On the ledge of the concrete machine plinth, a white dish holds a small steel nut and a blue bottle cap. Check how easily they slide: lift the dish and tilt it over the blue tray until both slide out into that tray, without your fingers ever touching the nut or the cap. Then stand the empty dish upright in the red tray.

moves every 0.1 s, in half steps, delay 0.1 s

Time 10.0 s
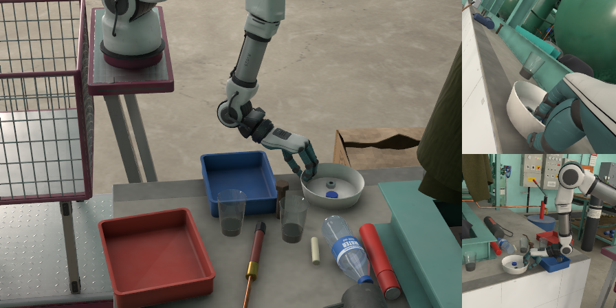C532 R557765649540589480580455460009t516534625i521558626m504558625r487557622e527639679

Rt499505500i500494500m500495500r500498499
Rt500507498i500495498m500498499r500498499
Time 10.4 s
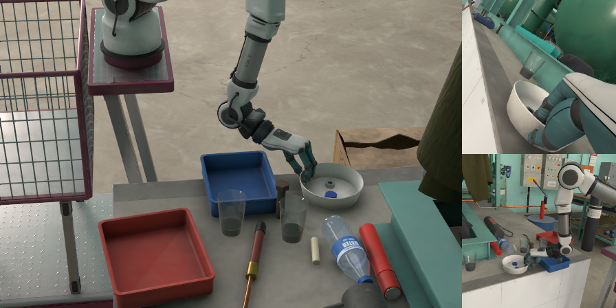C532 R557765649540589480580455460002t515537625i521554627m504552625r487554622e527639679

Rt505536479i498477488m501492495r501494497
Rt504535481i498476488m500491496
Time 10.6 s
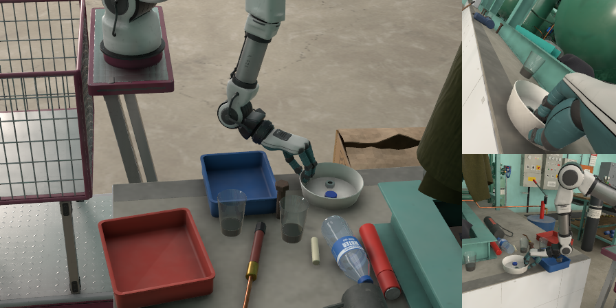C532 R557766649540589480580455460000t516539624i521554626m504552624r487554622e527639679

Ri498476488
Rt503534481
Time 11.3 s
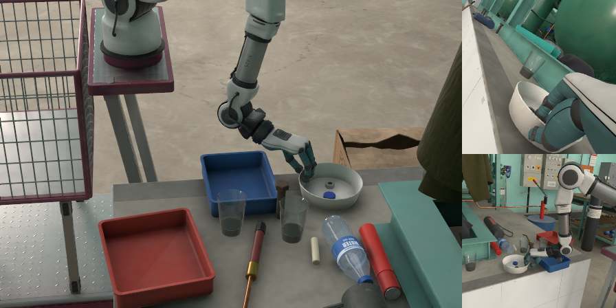C532 R557765649540589480580455460000t517540624i521554626m503551624r488553621e527638679

R493436498500496498500
R486416495500490500500
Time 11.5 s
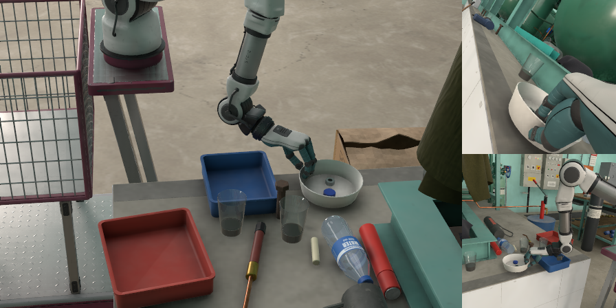C532 R557761649541589480580455461000t517540624i521554626m503551624r488553621e526635680

R476404494500484500500
R459402492500480500500
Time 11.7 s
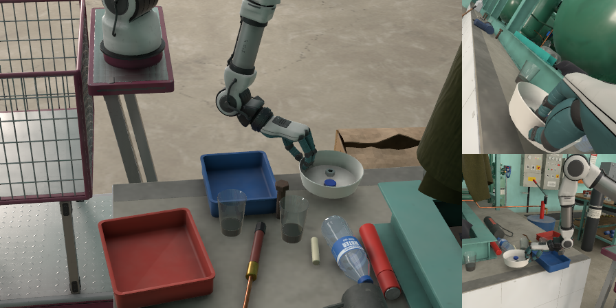C532 R556754649541589481581455463000t517540624i521554626m503551624r488553621e522627681

R442408490500478500500t502534481i498475487r501496499
R425424488500478498500
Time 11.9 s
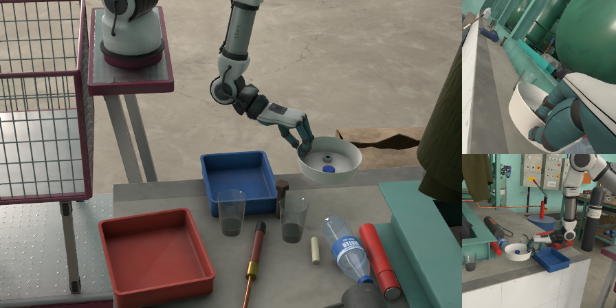C532 R552744648542589484584455469000t517540624i521554626m503551624r488553621e514618681

R413440489501478498500
R403458489502478500500e442476467
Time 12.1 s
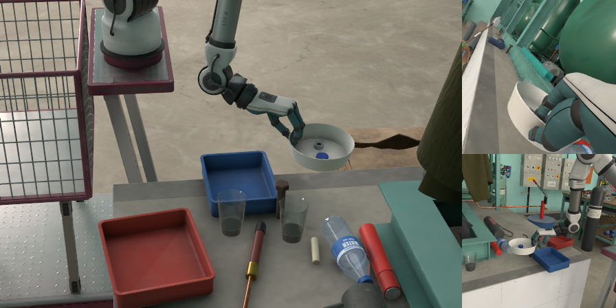C532 R545736647543589487586455475000t517540624i521554626m503551624r488553622e506610680

R396470487500478500500t501534481m502492495r500494497
R398484488500480500500
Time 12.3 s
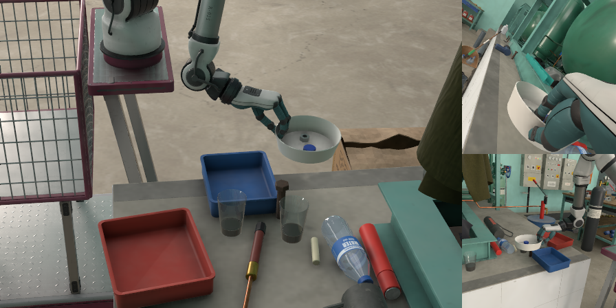C532 R535731646544589491587455482000t517540624i522554626m503551624r488553622e500607677

R406490488502482500500
R417494490502484500500
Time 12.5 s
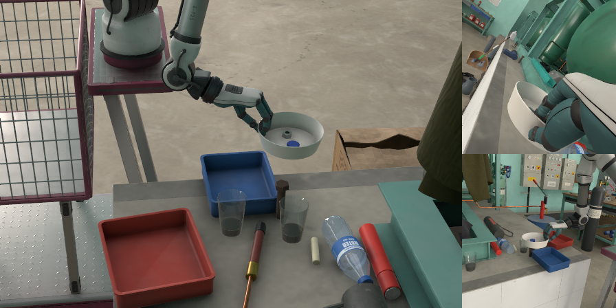C532 R525729644545589494588455488000t517540624i522554626m504551624r487553622e495606672

R430496491500488498500
R443498496500492500500
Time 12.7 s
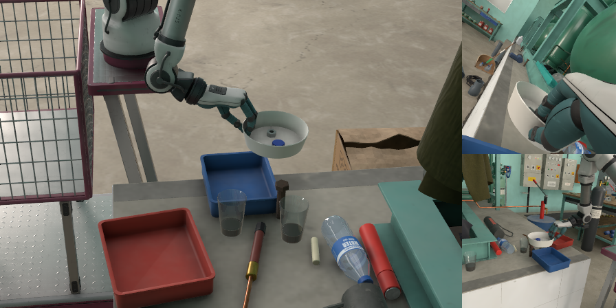C532 R516729643545589497589455493000t517540624i522554626m504551624r487553621e490607668

R454498499
R469498499500498500500
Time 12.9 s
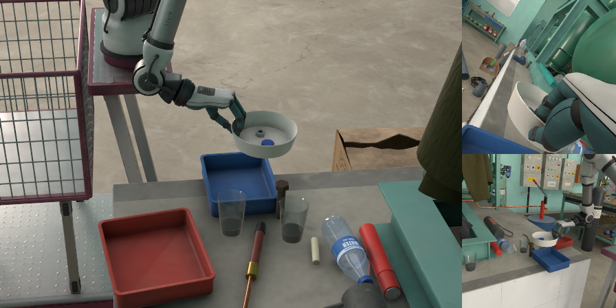C532 R510729643545589498589455496000t517540624i522554626m504551624r487553621e488608665

R482498500
R490498500
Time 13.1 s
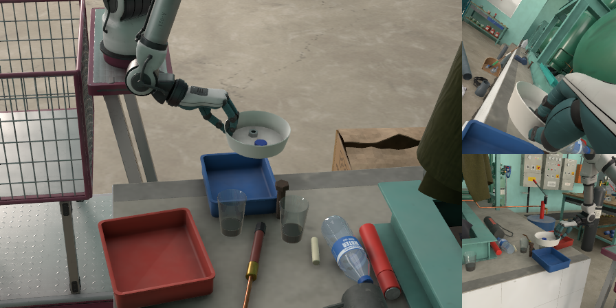C532 R507729643545589499589455497000t517540624i522554626m504551624r487553621e486608664

hold
hold
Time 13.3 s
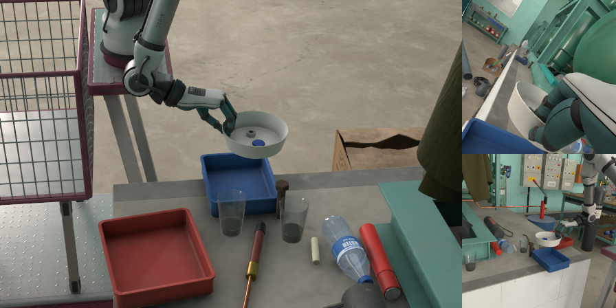C532 R506729643545589499589455497000t517540624i522554626m504551624r487553621e486608663

hold
R499496502504500499500
R499498502510500500500
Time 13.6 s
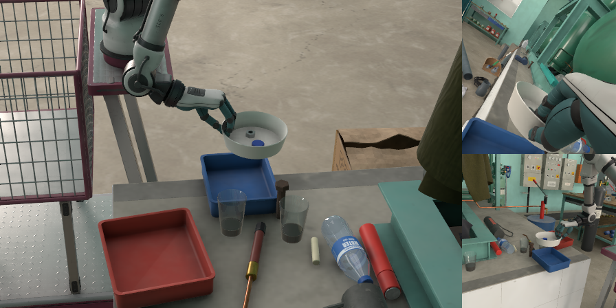C532 R506729642545589499589455497000t517540624i522554626m504551624r487553621e486608663

R499502504519502501500
R500506506528506503500t500534482e511512493
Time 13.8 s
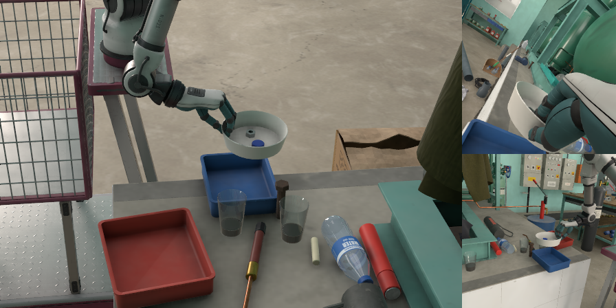C532 R506729643545589502589455495000t517540624i522554626m504551624r487553621e486609663

R500506510534508504500
R501508512538510503500
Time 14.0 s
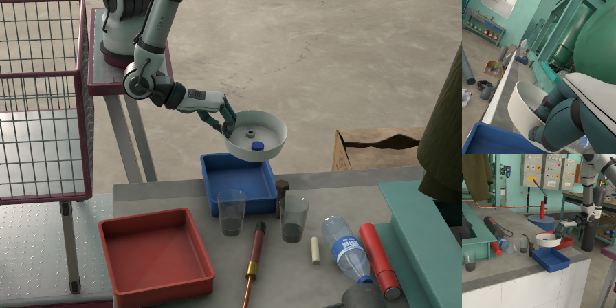C532 R506730643544589509590457490000t516540624i522554626m504551624r487553621e486610662

R499508515538510503500
R498506515537510501500
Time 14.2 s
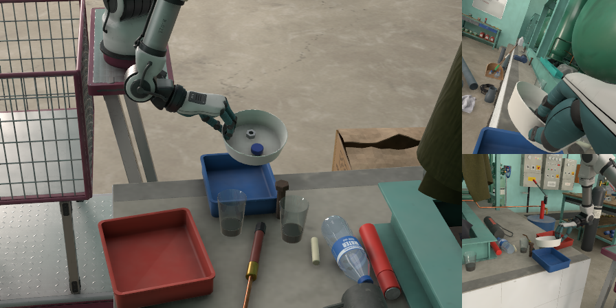C532 R506731645543588520590460481000t516539624i522554626m504551624r487553621e487611661

R496506516539512501500
R495506514539512501500
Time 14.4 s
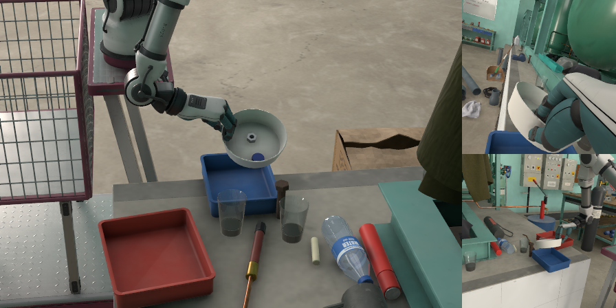C532 R506732647543585530589464473000t516539624i522554626m504551624r487553621e487613659

R495506514537510499500
R493506512539510499500
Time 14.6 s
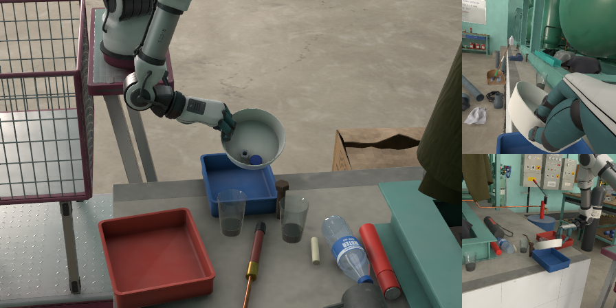C532 R506733649545580540588469464000t516539624i522554626m504551624r487553621e487615657

R490506511539510499500
R490504509538512497500
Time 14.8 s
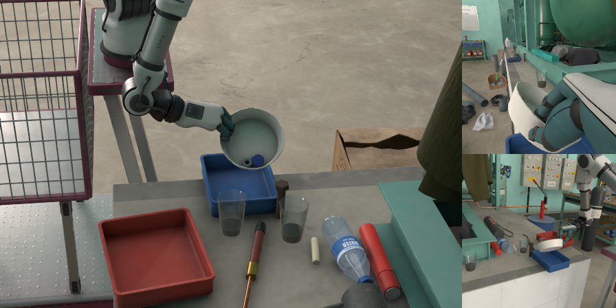C532 R506734650546574549587474457000t516539624i522554626m504551624r487553621e486617654

R490504509536512495500
R487504505536510497500e493534471
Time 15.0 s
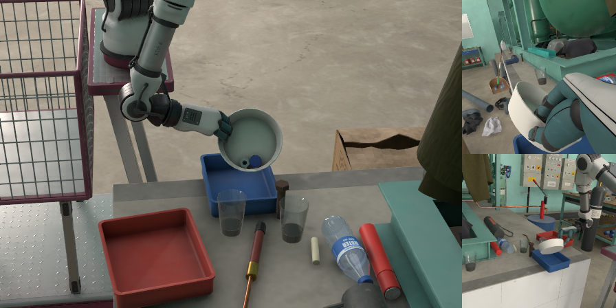C532 R505734651549566557584480450000t516539624i522554626m504551624r487553621e485620651

R486502503538510495500e493536471
R486502501540510494500t499534481i497474486m501493496
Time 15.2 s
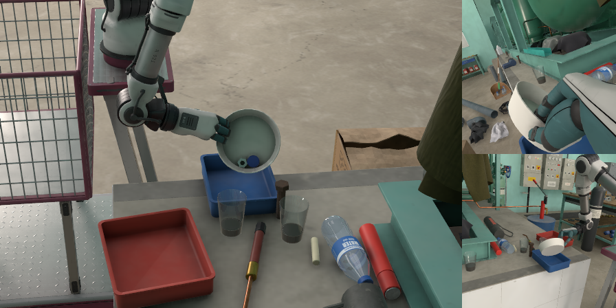C532 R504735652552557563582486445000t516539624i522554626m504551624r487553621e484624648

R487502497537508493500
R488502493537508493500
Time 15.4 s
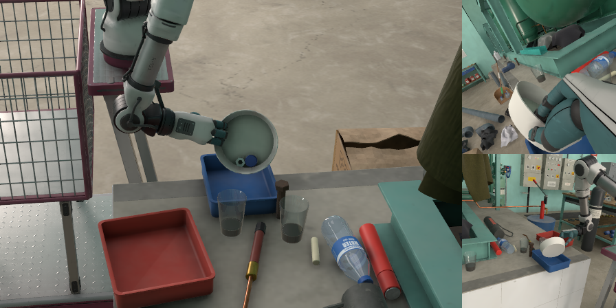C532 R503735652556547569580493440000t516539624i521554626m505551624r487553621e483628645

R485500487539506492500
R485500483539506492500
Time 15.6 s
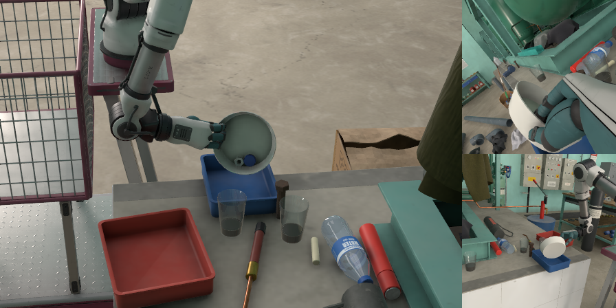C532 R502735652558536573578500438000t516539624i521554626m505551624r487553621e481631642

R487498481537504493500
R487498474539504492500e451530469
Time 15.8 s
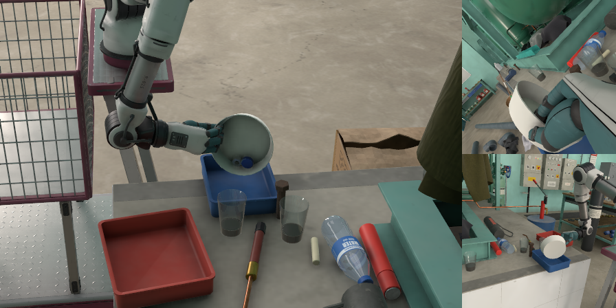C532 R500735650561524576577507437000t516539624i521554626m505551624r487553621e478635639

R490498469539502490500e436528466
R490500467537502491500e428528468
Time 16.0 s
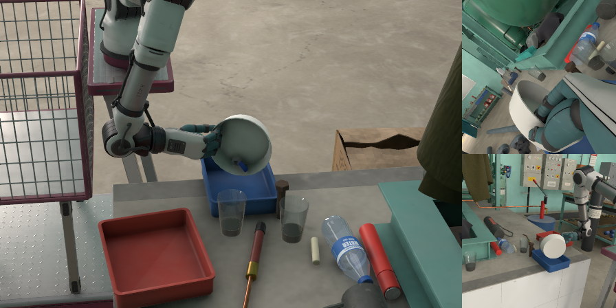C532 R500734647562511578576514437000t516539624i521554626m505551624r487553621e474639636

R492500469537500491500e433530471
R490502469535500493500e438532474
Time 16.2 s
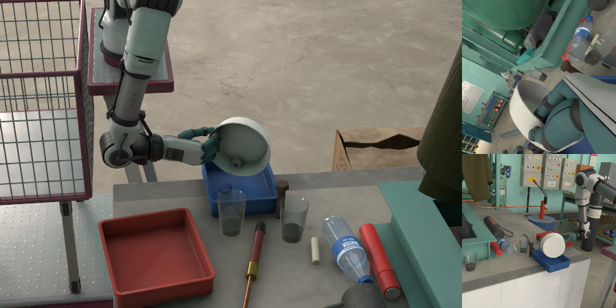C532 R499734644562499578577520439000t516539624i521554626m505551624r487552621e467641633

R492504475528500495500e458530481
R493502481521502495500e464526486
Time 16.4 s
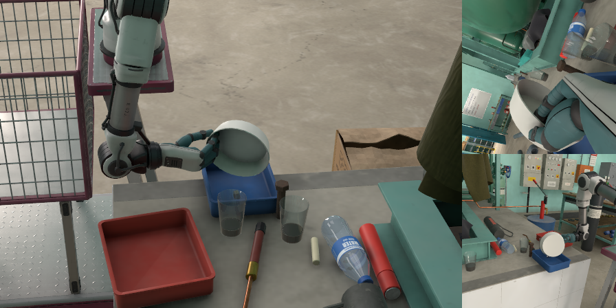C532 R498734641562486577578526442000t516539624i521554626m505551624r487552621e460645630

R495500489516502496500e467518490
R497498495510502498500e471510493
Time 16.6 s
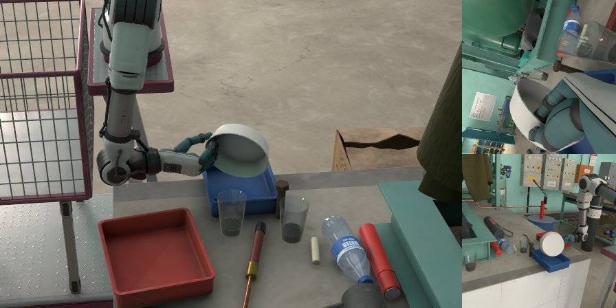C532 R497735638562479576578529444000t516539624i521554626m505551624r487552621e457647628

R497498497504500499500e483506496
hold
